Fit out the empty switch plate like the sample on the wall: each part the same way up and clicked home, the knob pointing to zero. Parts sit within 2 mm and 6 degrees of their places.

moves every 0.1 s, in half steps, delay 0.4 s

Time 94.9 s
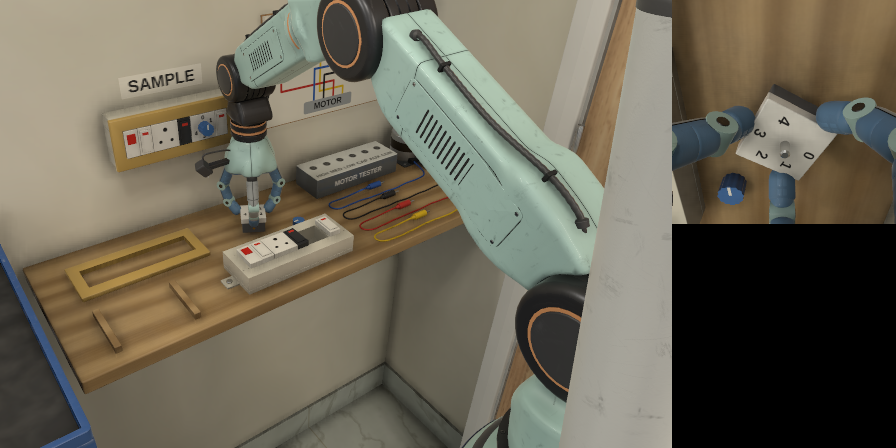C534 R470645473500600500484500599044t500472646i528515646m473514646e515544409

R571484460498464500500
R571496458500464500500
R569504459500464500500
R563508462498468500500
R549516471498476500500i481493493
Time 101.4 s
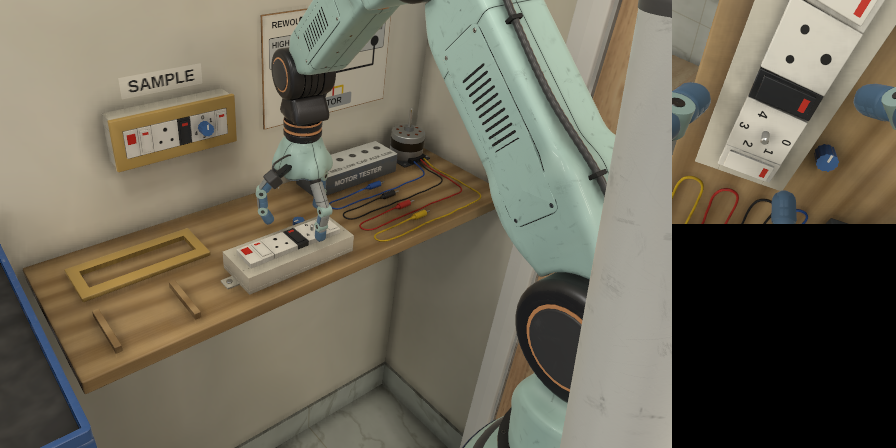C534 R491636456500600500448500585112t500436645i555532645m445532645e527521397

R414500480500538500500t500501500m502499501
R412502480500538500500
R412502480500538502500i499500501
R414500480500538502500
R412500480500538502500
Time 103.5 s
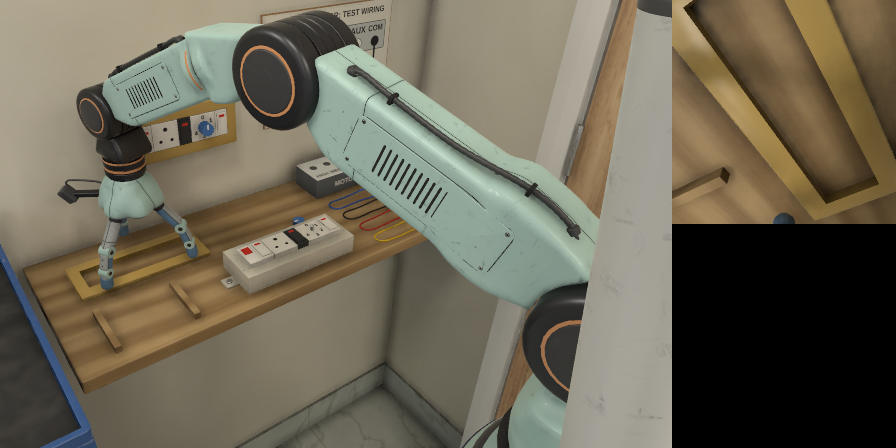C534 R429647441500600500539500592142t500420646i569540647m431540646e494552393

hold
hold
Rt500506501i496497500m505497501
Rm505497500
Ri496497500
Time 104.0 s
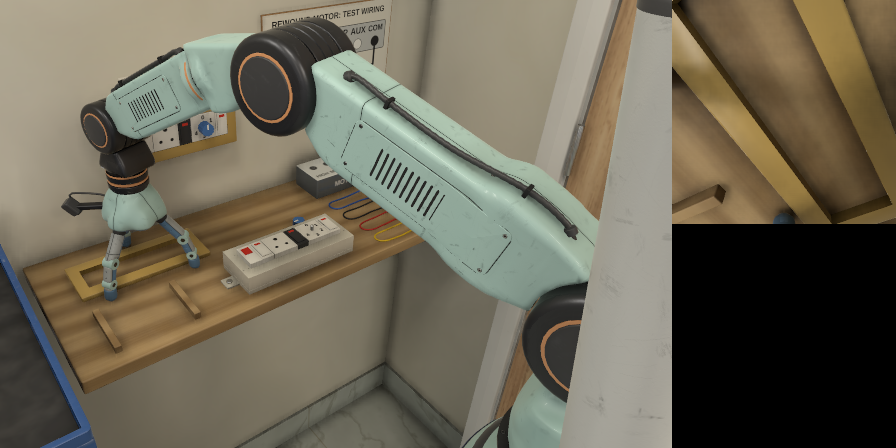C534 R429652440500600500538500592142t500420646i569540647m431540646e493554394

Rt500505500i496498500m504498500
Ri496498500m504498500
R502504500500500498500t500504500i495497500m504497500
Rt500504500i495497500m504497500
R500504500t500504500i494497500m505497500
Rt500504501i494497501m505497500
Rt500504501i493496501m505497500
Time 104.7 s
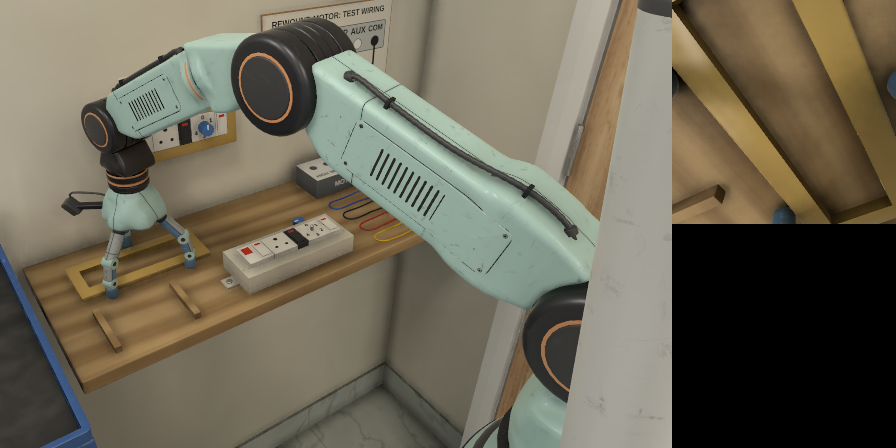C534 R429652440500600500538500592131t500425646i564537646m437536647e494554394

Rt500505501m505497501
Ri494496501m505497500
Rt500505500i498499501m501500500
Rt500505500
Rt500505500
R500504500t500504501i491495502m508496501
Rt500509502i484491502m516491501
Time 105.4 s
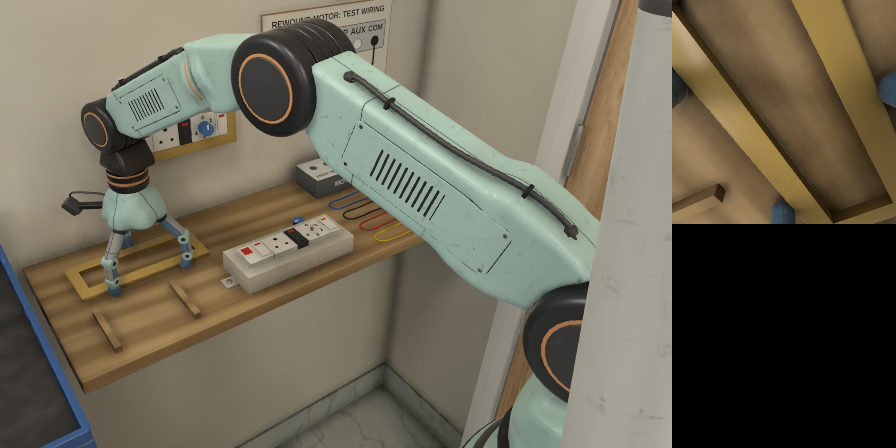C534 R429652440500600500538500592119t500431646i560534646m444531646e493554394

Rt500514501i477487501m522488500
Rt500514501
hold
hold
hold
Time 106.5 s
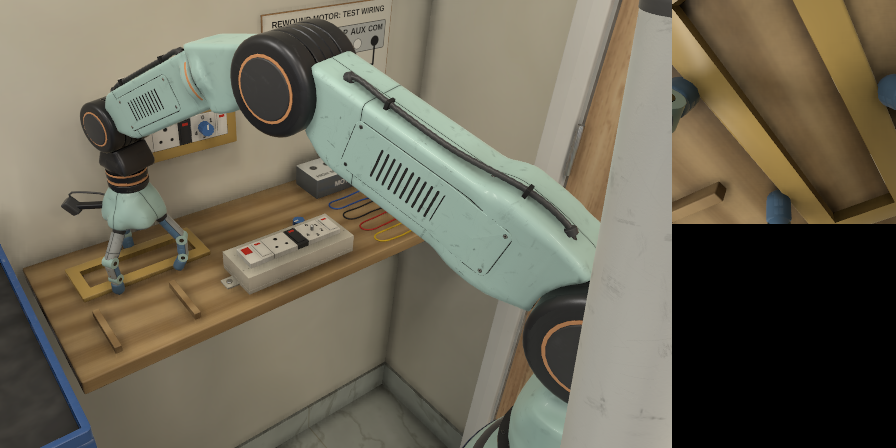C534 R429652440501600500538500593106t500438647i558534646m451523647e493554394

R579458508
R598480510
R606494510
R606500510498502498500
R609500512
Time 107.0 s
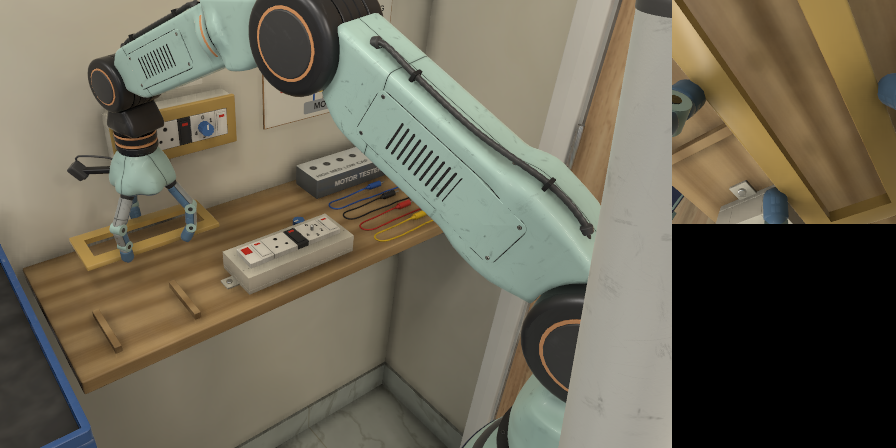C534 R437636441500600500538500592104t500440648i559534646m452520647e499543392

R605498512m515502499
R607498512
R606500510500502498500
R596502508
R571508507
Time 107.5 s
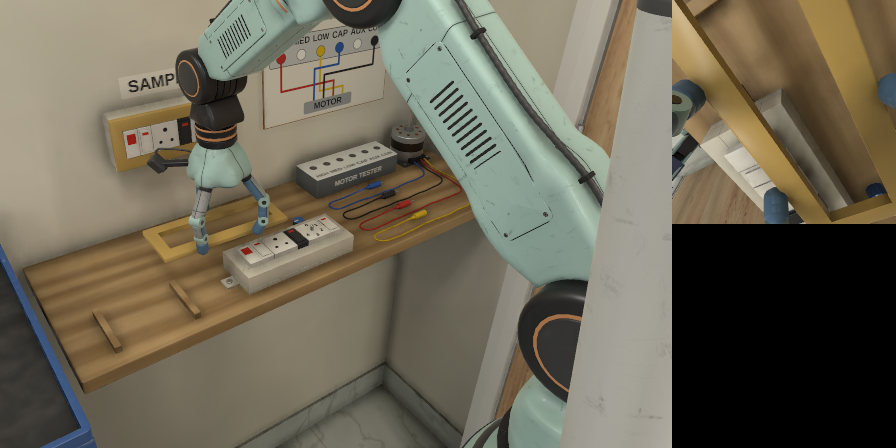C534 R465635444500600500539500592104t500440648i559534646m452521647e514526392

R548514504
R521510504i477488501m515502499
hold
R500500500
hold
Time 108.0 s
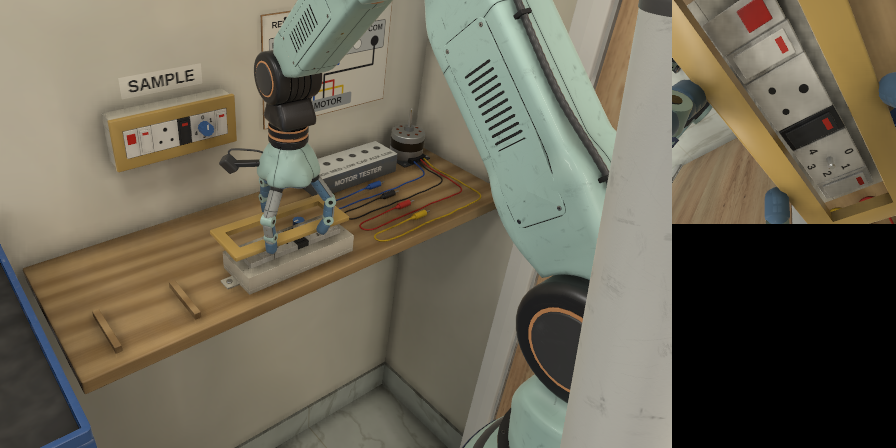C534 R489636447500600500540500592104t500441648i559534646m453521647e526518392

R500502500
R502510500500498498500t500506500i476489501m516503499
R504518499500496498500
R502520500
R502520498
R500520498
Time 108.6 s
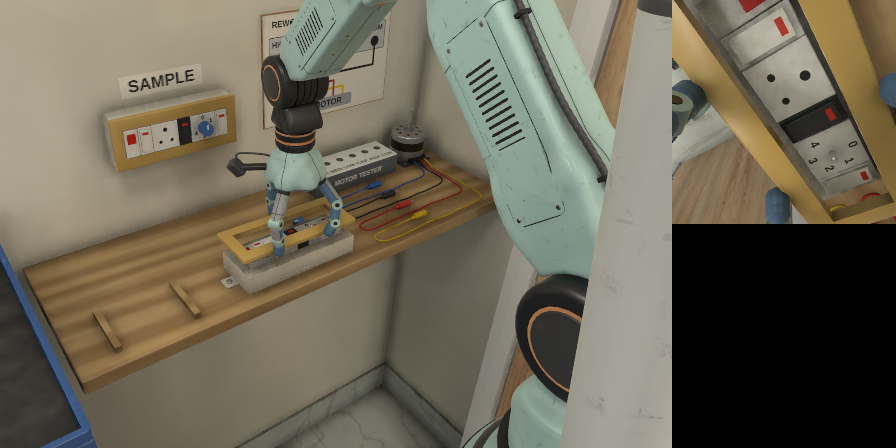C534 R491637447501600499540500592104t500441648i560534646m453522647e526518392

R500516500
R500510500
R500504500
Rt501505500
Rt501505500
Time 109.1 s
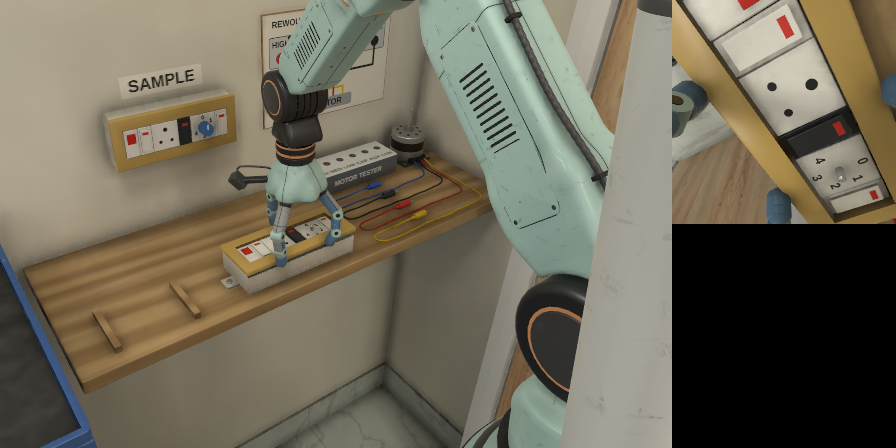C534 R492642447502600499538500592104t500442647i560535646m453523647e525520394

Rt500503501i482491502m512501500
Rt500501500i494497501m504500500
Rt500499500i501501500m499501500
Rt500497500i503501500m497502500
Rt500495500i504502500m496503500
Rt500484499i511506500m482514499
Ri507504501m483514499
Rt500491499i500500501m489510499
Rt500499500i493496501m498503500
Rt500501500i494496500
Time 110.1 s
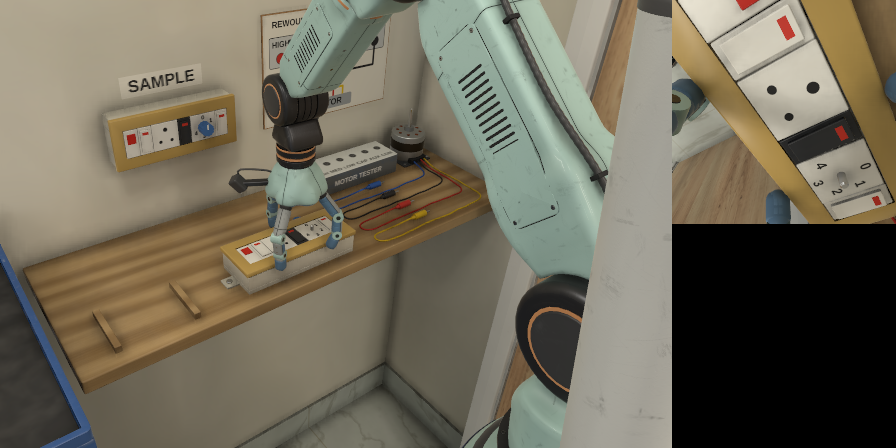C534 R492643447502600499538500592111t500438648i563537646m450524647e525521395

Rm501500500
hold
R500496500
R500488500
R500482500t500505500i495497500m505498500
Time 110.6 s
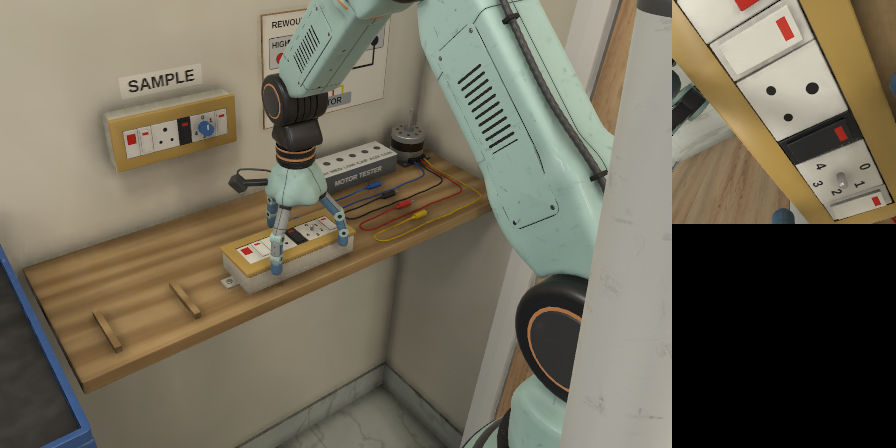C534 R492643447502600499538500592132t500426647i564537647m435537647e525521395

R500484500t500511500i489494500m510494500
R500490500i489494500m510494500
R500496500t500508500i489494500m510494500
R498498502t500505500i489493500m510494500
Rt500505500i495497500m509495500
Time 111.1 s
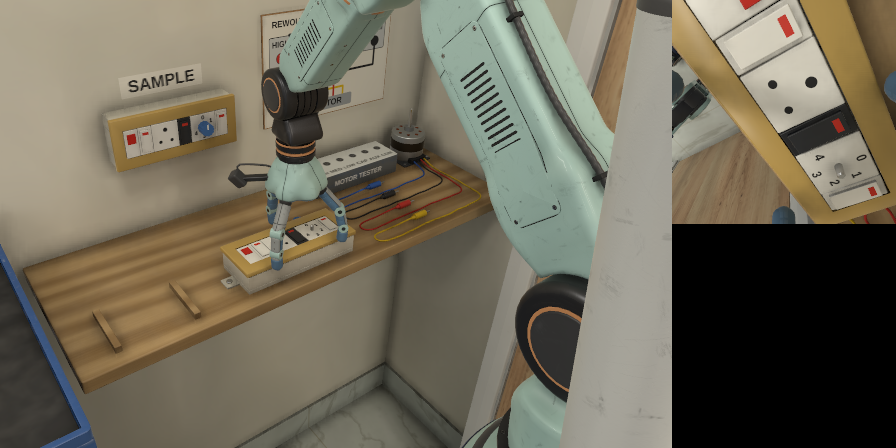C534 R492641447502600499538500592125t500429647i561535646m439535647e525520394

R498500502500500502500t500506500i496497500m504498500
R497500503t500508500i498499500m503498500
R497500503t500498500i497498500m503499500
R497500503t500502500i490494499m510495499
R498500502t500503500i499500500m501500500
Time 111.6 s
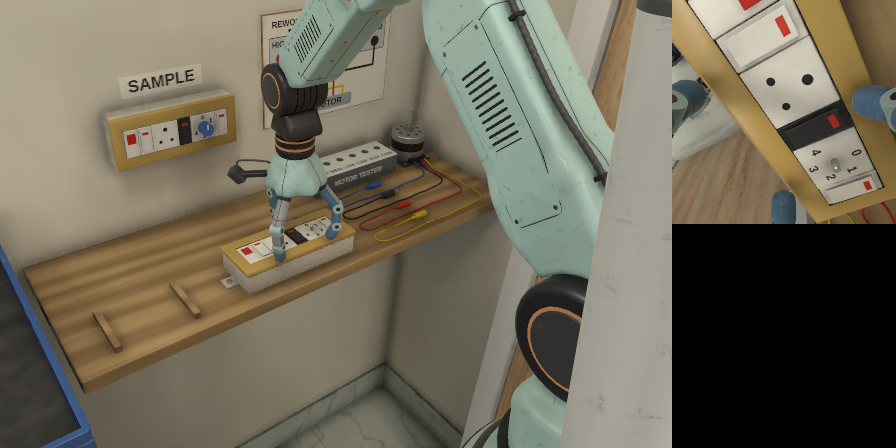C534 R491640447502600499538500592095t500441647i546527646m454527647e526519393

R498500502500502502500
R498502502
R500506502i502501500
R500512500t500501500
R500514500
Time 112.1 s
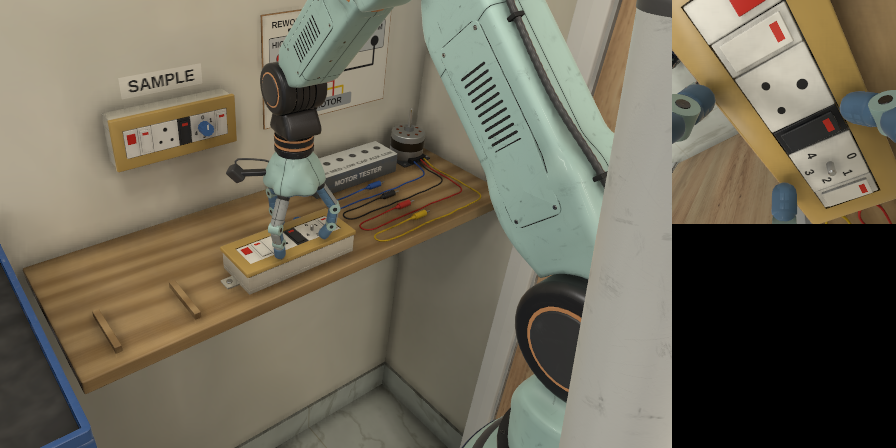C534 R491640448501600500538500592083t500447647i541524646m459524647e525519394

R500516500
R500524500i501500501
R500528500
R500528500
Rt500501500i502500502
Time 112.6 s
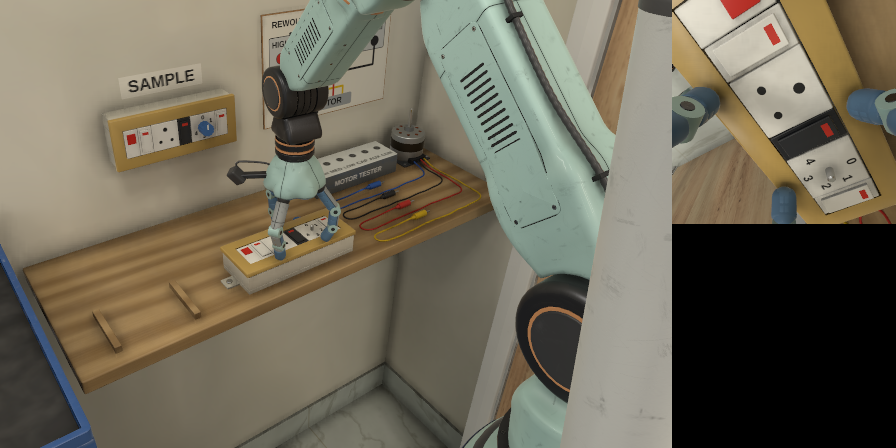C534 R490641448500600500539500592085t500449647i543525646m456525646e525520394

Rm500501501
Ri502501502
R500526498t500507500i495497501m506497501
R498512500t500512500i490494501m511494501
R498494502t500512500
R499470504t500512500i490494500
R500444508498500498500t500512500i489494500m511494500
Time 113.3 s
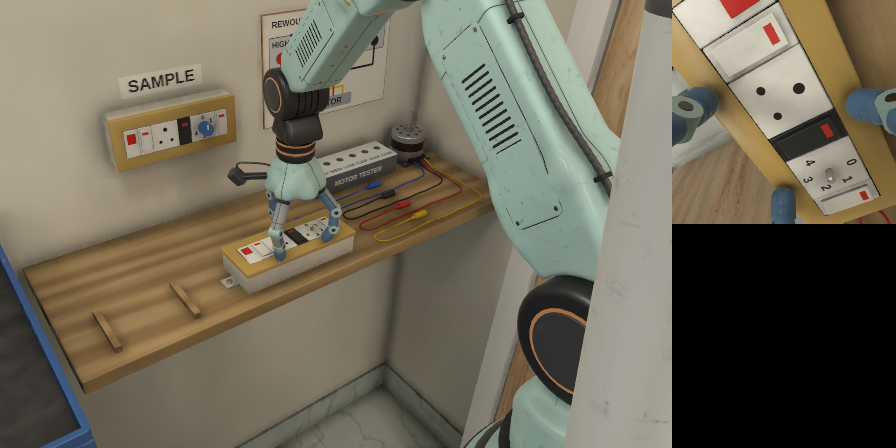C534 R491641448499600501539499592086t500448646i543525646m456525646e525520394

R501434514t500512500i489494500m511494500
R502438520498500498500t500511500i490494500m511494500
R502446528497500497500t500505500i495497500m505497500
R500452539497500497500t500504500i495497500m504498500
R501466551497500497500t500505499i493496498m507496498
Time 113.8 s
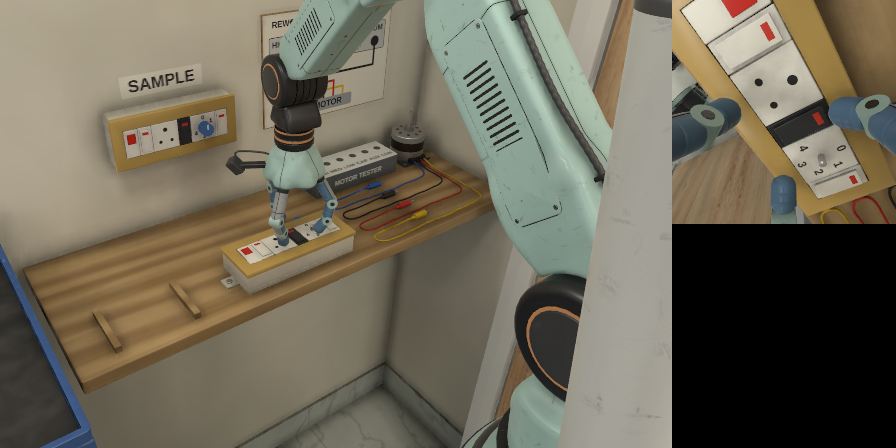C534 R490635449500600500539500592058t500464647i533519647m467519647e527518393

R500482559497500497500t500501500i499499500m501499500
R498504560495500497500i500499500m501500500
R498520558i501501501
R499536551
R499546543500500500500
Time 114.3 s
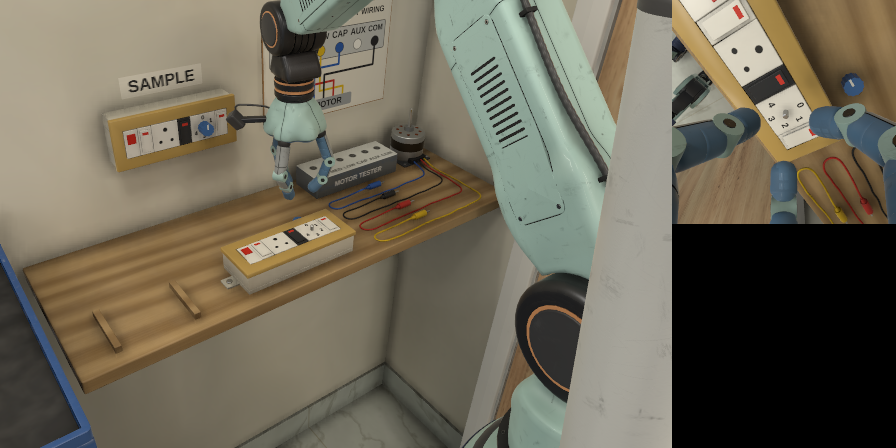C534 R491621458502600498539501592033t500476646i521512647m478512647e528518394

R498556531500500498500
R499560523
R499562515500500500500
R502560508
R503552503
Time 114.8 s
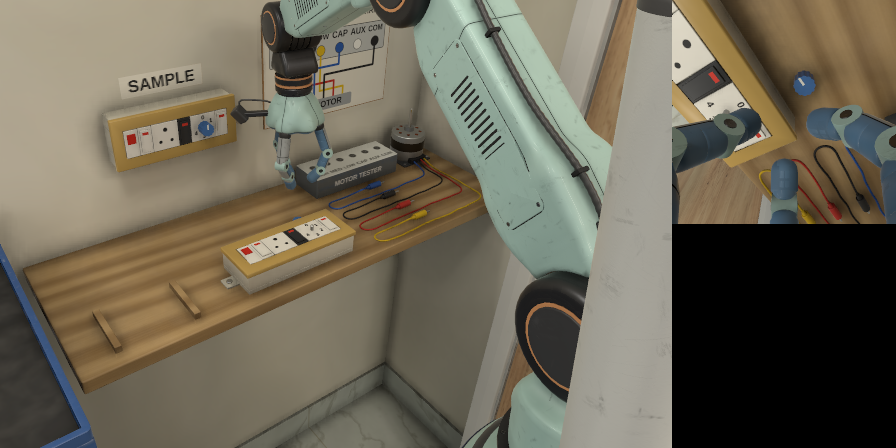C534 R490627473504600495539503592033t500475646i521512647m479512647e525530406

R502542500
R500524498
hold
hold
hold
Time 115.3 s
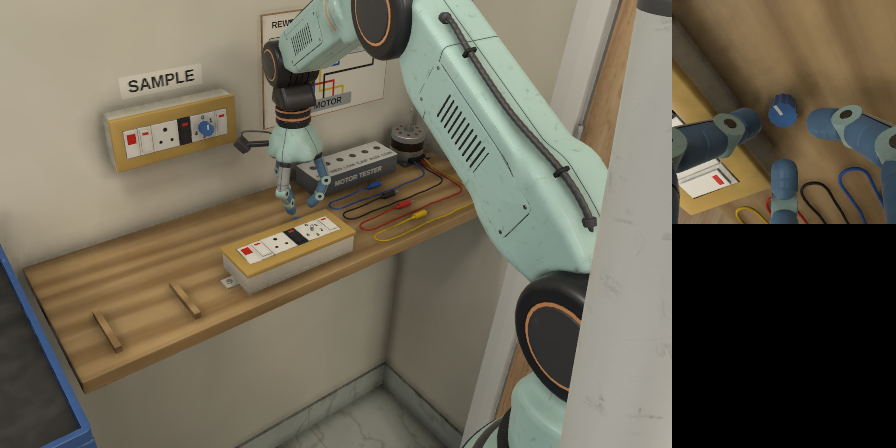C534 R490643477505600494539504592033t500475646i521513647m479512647e523540412

R502510502500498500500
R504520501500496500500
R502524500
R500522500
R500514500
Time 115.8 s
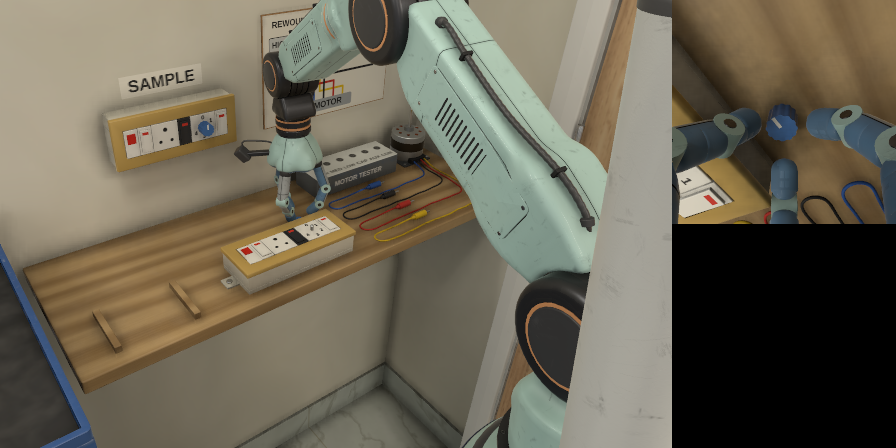C534 R490646476505600495539503592033t500475646i521513647m479512647e522541412

hold
hold
Rt500505500i495497500m504497500
hold
Rt500505500i495497500m504497500
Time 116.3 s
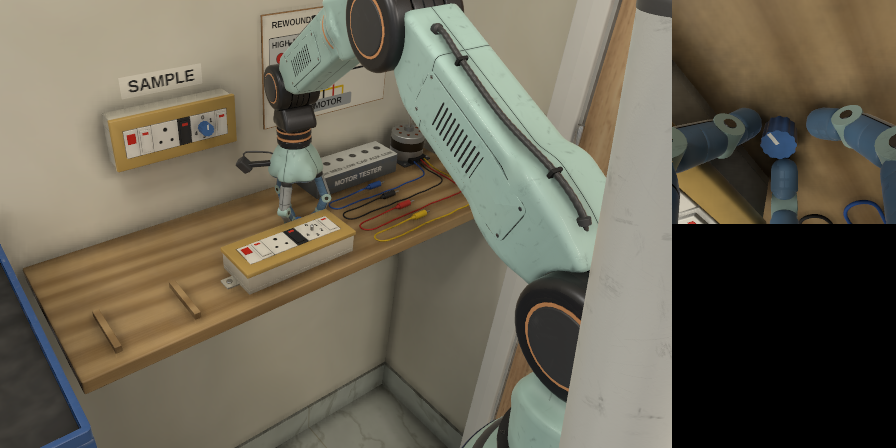C534 R491651476505600495537503593033t500475646i521513647m479512647e522544414

Rt500505500i495497500m504497500
Rt500505500i495497500m504498500
Rt500501500i495497500m501500500
Rt500502499i497498498m503498498
Rt500505497i493496495m507495496
Rt500508496i490494494m511493494
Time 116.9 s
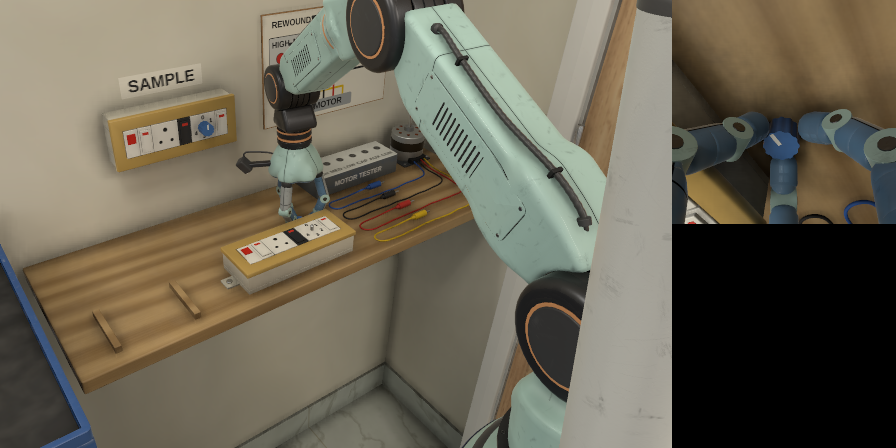C534 R491651476505600495537503593021t500481647i515509647m483509647e522544414

Rt500507497i492495496m508495496
hold
Rm508495496
hold
hold
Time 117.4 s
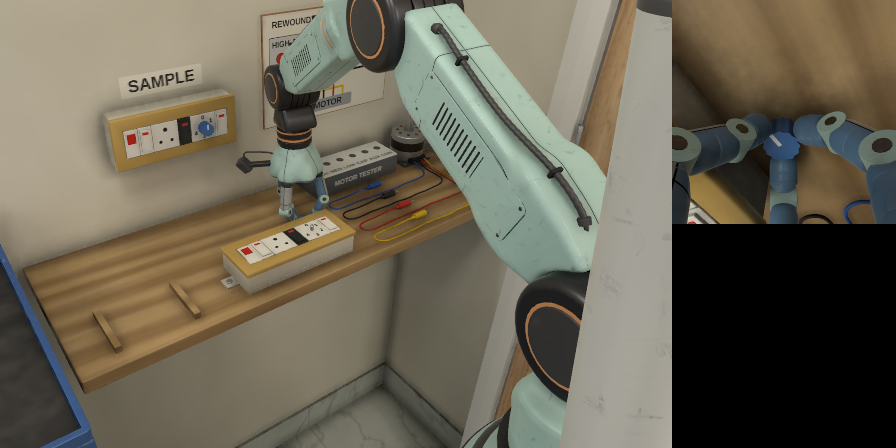C534 R491651476505600495537503593017t500483646i513508646m485508646e522544414

R500484500t500507497i491495495m509495496
R500468500
R500458500m509494496
R500456498500504500500
R501456496500512500500
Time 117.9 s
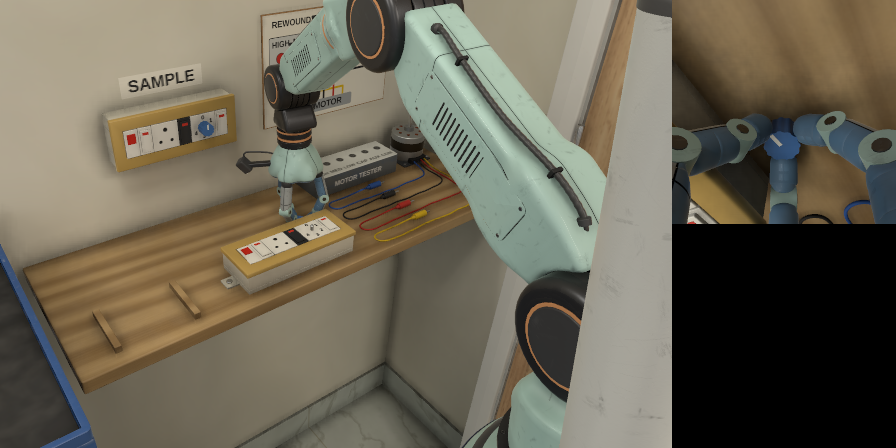C534 R491651476505600495537503593017t500483646i513508647m485508646e522544414

R503458493500518500500t500508497i490495495m510494495
R504468491502526500500
R505476487502534500500m510493495
R505486485500536502500t500508496
R505492487500536502500
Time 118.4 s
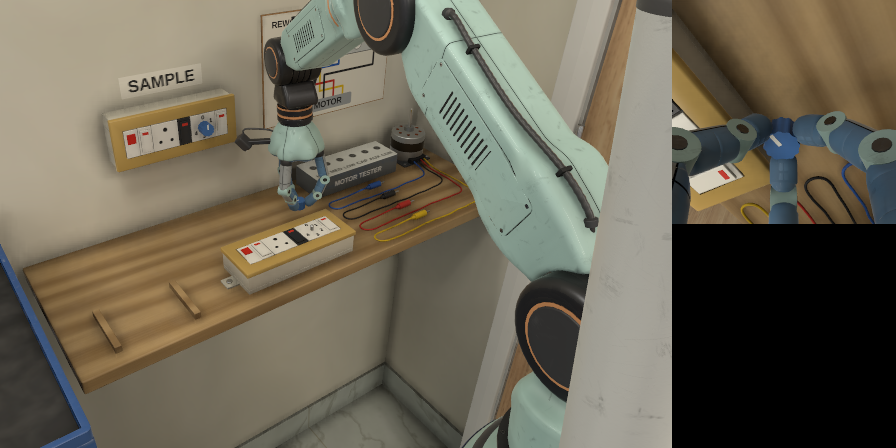C534 R491640476504600495543503590017t500483646i513508646m485508646e524538411

R505494487502538500500t500509496
R505498487502538500500
R505500485502536500500
R505498487500536500500
R505498487500536500500
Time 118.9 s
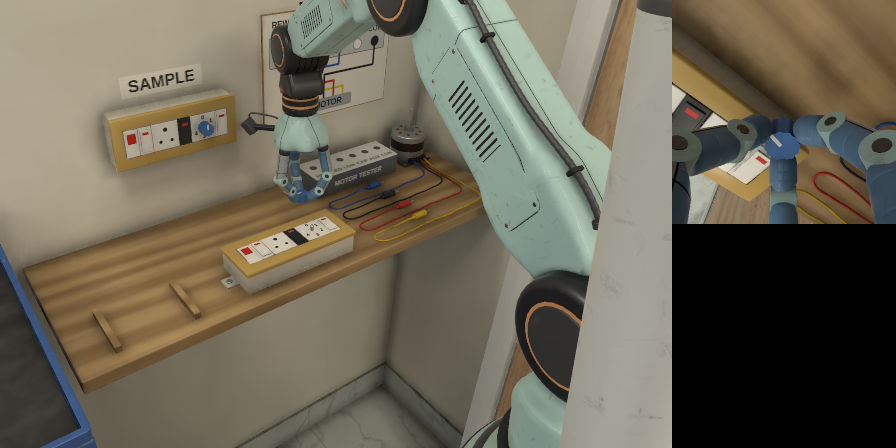C534 R492635472502600495569503573017t500483646i513508646m485508646e526532407

R505500487502536502500
R505500485502536502500
R505498485500536500500
R505498487500536500500
R505500487500536500500
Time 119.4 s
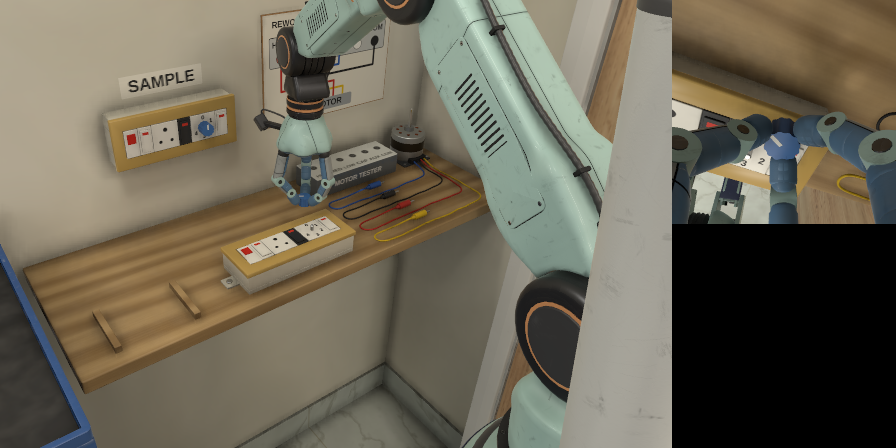C534 R494634469500600496589502545017t500483646i513508646m485508646e527528405

R505500487500536500500
R505498487500538502500
R505498487498538502500
R507498486498536500500
R505500487500536500500
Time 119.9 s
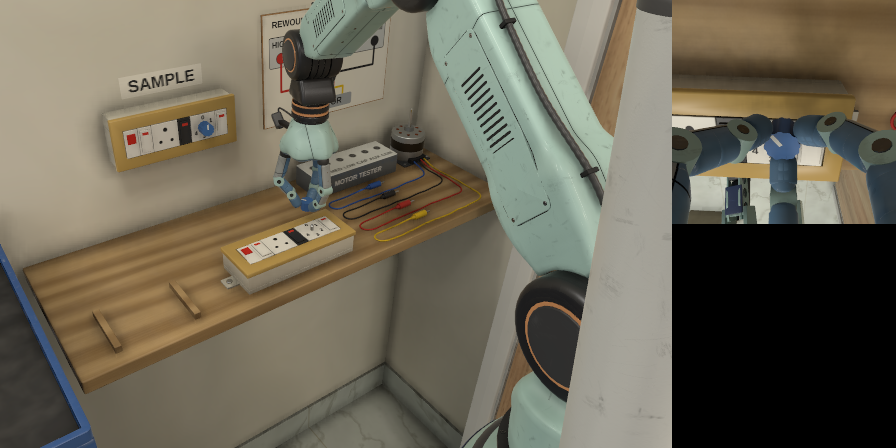C534 R495634465498600497599502512017t500483646i513508646m485508646e528525402

R505500487500536500500
R505500485498536500500
R505502487498536502500
R505508487498534500500
R504510489500530500500
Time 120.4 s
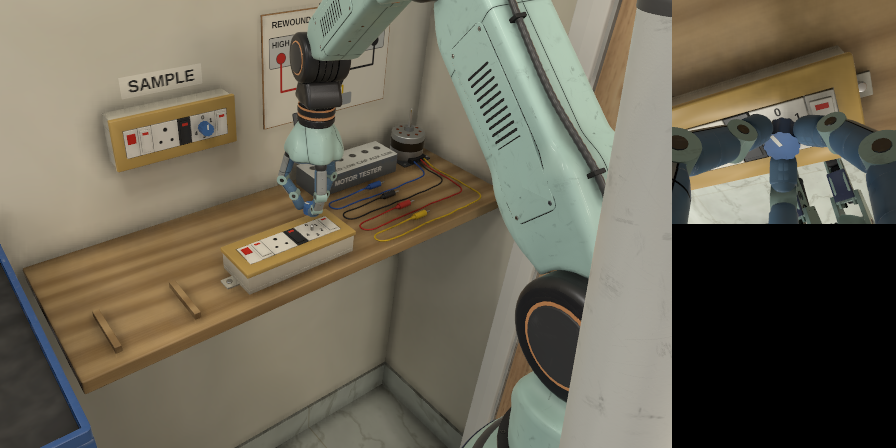C534 R496634461496600497597503477017t500483646i513508646m485508646e530521399

R503508493500516500500
hold
hold
R500500500500500500500
Ri490494495m511493494
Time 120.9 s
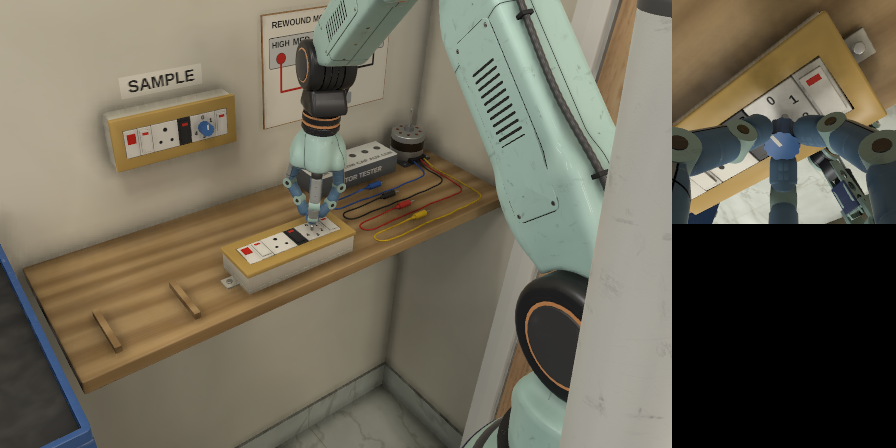C534 R498635458494600498586504449017t500483646i513508646m485508646e531520398

R498506502498500500500
R498514502496500501500
R498516502
R500514500
hold
R500506500
hold
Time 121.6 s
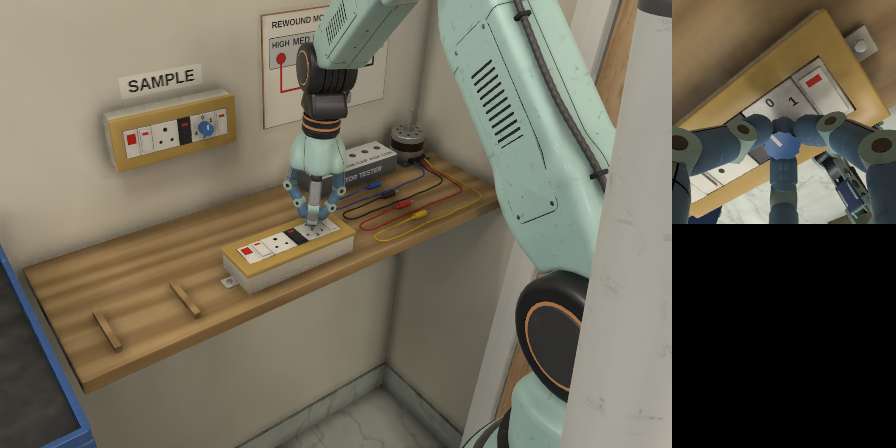C534 R498637458494600496586503449017t500483646i513508646m485508646e531521399

R500500500
hold
hold
R500508500t500513494i484491491m515489491
R500516500t500517491i480489487m520487487
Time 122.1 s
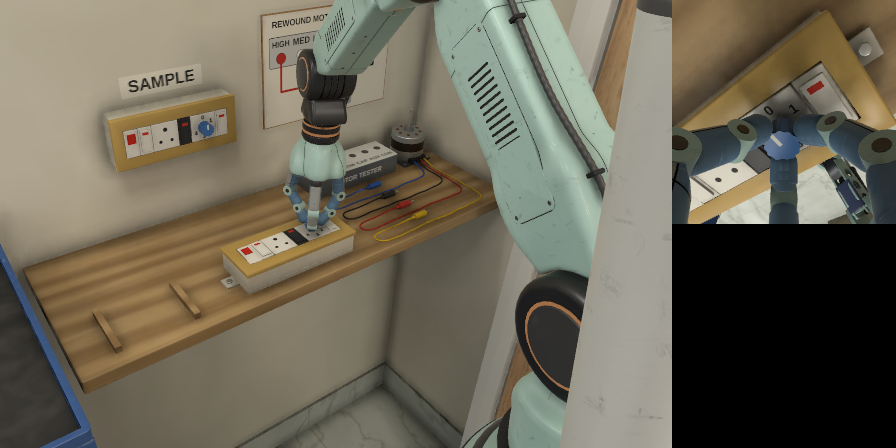C534 R498639458494600496586503449016t500483646i513508646m485508646e530522400

R500520500
R500520500
R500514500i481488488
R500504500i480488487m521488487
R500496500
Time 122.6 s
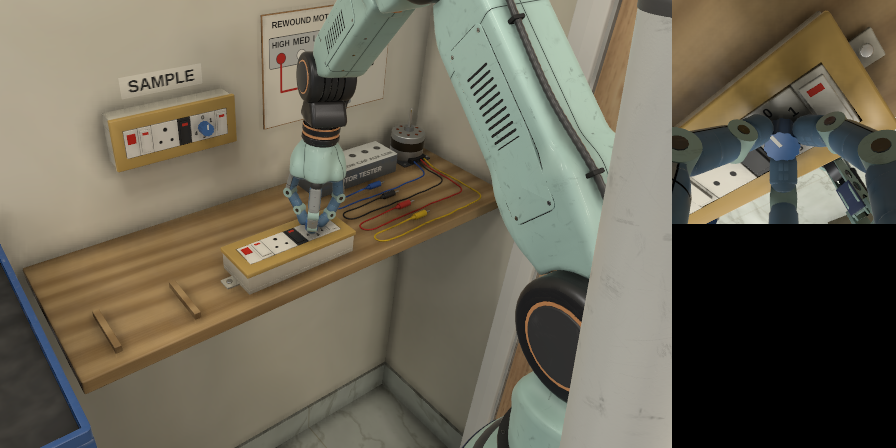C534 R498640458494600496586503449015t500484646i513508646m485508646e530522400

R500492500
R500492500
hold
hold
Rt500508496i489493494m511494494
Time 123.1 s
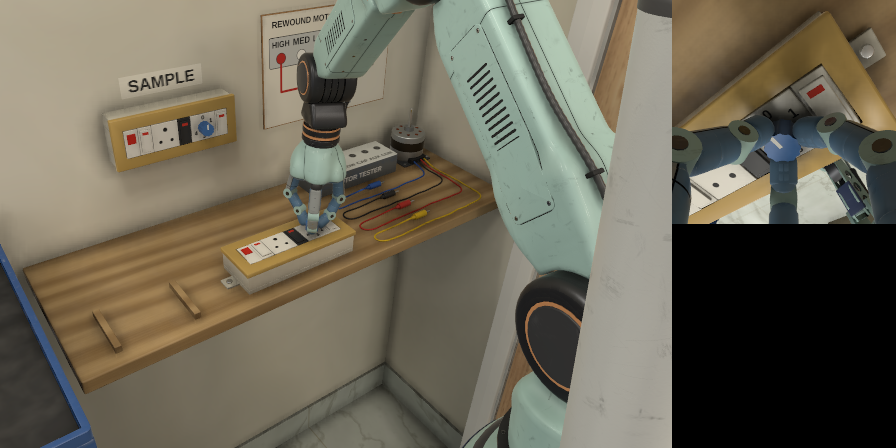C534 R498640458494600496586503449015t500484646i512508646m485508646e530522400

Rt500499500i499500500m501500500
Rt500498500i502501500m498501500
Rt500496500i503502500m497502500
Rt500492500i508504499m494503499
R500500500i508504500m494503500
Ri506503500
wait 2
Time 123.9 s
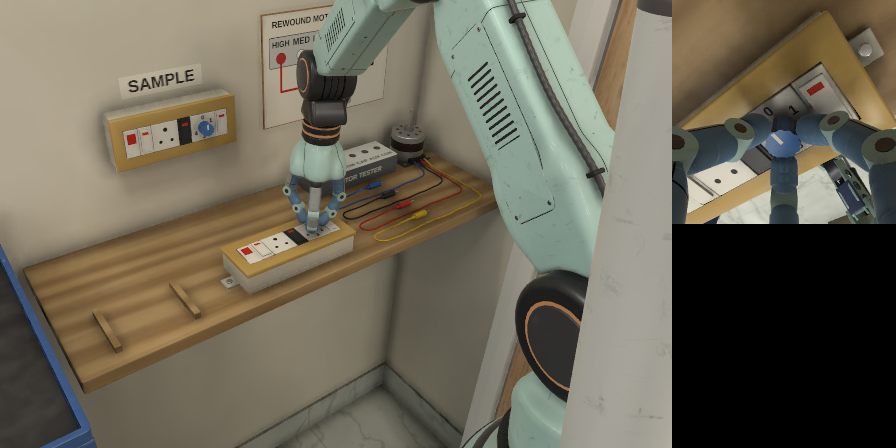C534 R498639458494600496586503449021t500481646i515509647m483510647e530522400

hold
R500490500
R500472500
R502452498502500502500t500487500i511506500m489506500
R504436491509500504500t500475500i521512500m479512500
R507428486520500506500t500466500i530517500m470517500
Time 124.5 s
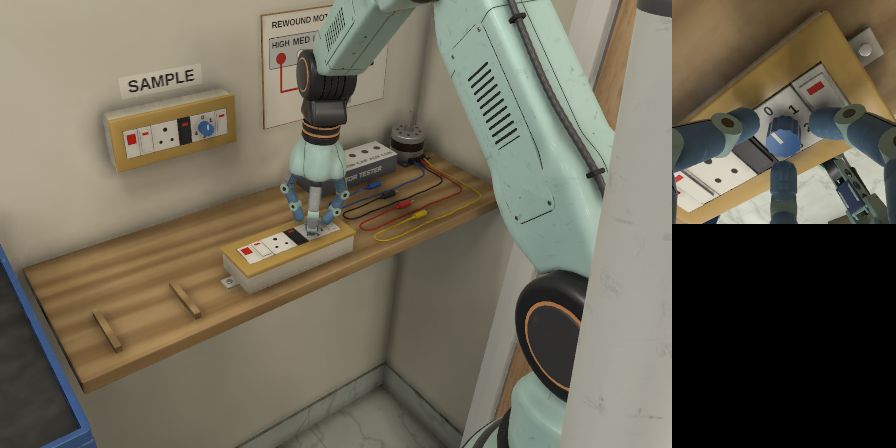C534 R498639458494600496586503449035t500474646i522513646m478513646e530522400

R510434479526500509500t500463500i533519500m467519500
R511442477531500510500t500469500i531517499m470518499
R511446477531502512500t500481500
R510450479529502510500
R509460484522500508500t500496500
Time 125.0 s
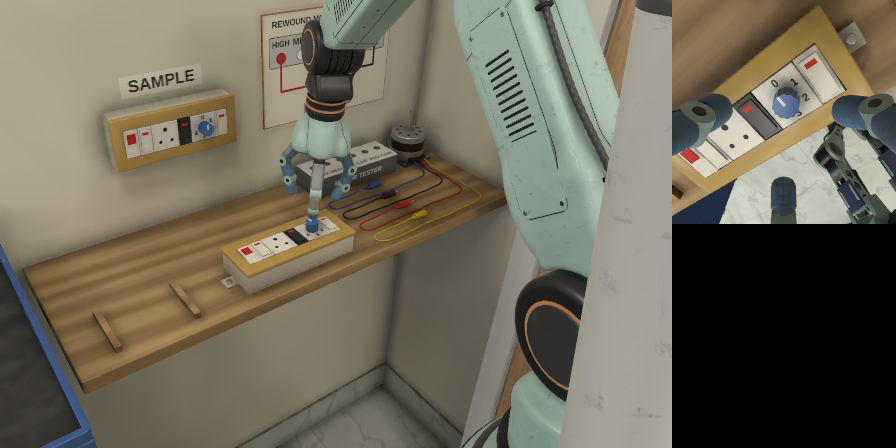C534 R498626457491600503585510449079t500451647i540524647m459523647e534513391

R506472489515500505500
hold
hold
R498502500500500500500
R500500500
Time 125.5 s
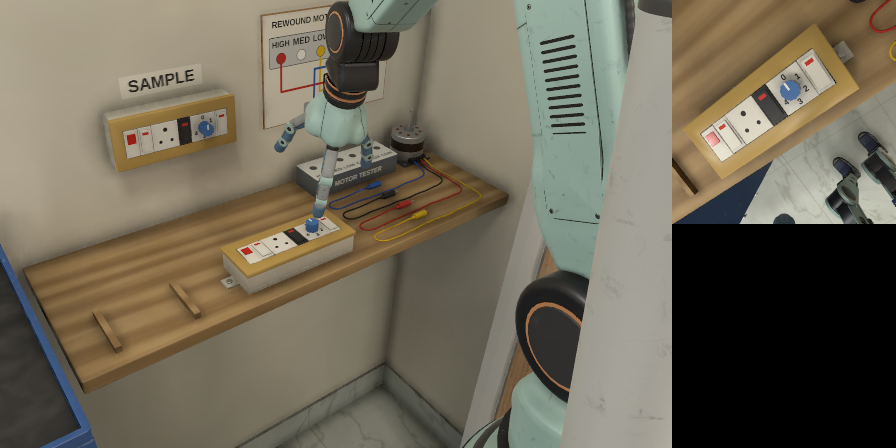C534 R501612452482594529583531454142t500419647i571540646m430541646e543501371

hold
hold
hold
hold
hold
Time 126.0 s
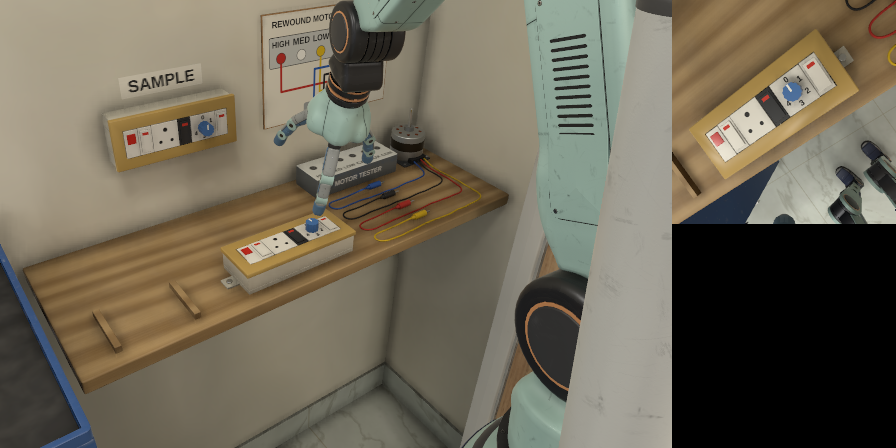C534 R501610451481593532583533454142t500417647i571541646m430541646e544500369

hold
hold
hold
hold
hold
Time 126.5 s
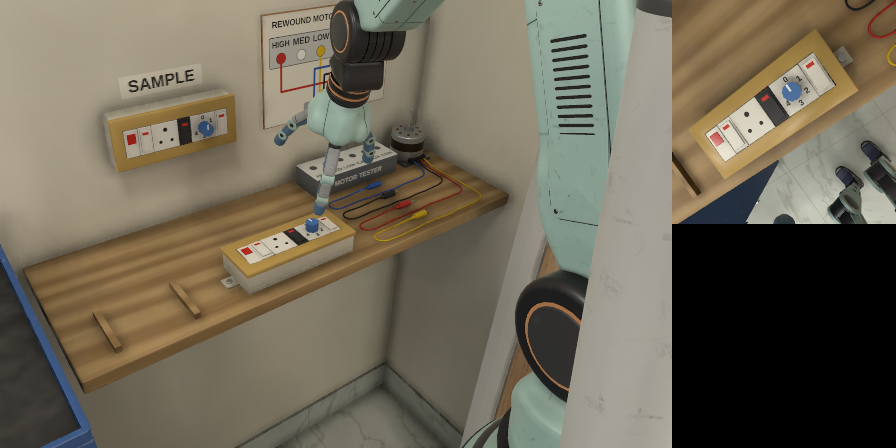C534 R501610451481593532583533454142t500417647i571541646m430541646e545500369

hold
hold
hold
hold
hold
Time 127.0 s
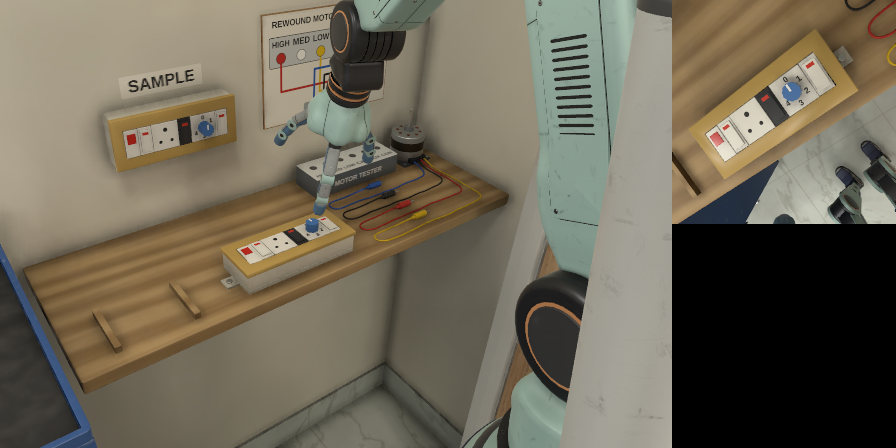C534 R501610451481593532583533454142t500417647i571541646m430541646e545500369

done
